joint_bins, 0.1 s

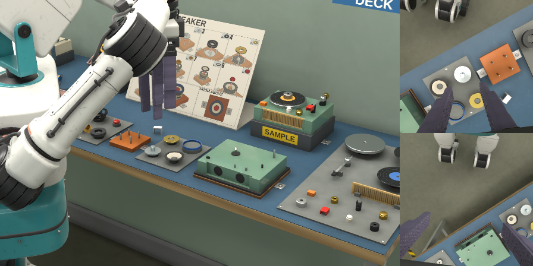R joints 134 2 -96 75 -46 98 -106, 369 50 1120, 0 0 -100, 0 100 0, 128. L joints -20 133 21 117 125 -69 59, 381 313 952, 0 1 -100, -39 92 1, 48. Torso joints 286. Camera 135 -1271 1684, 21 87 -45, 97 -23 0

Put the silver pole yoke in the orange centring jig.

128 128 128 128 128 128 128 255 119 128 128 131 121 136 140 95 128
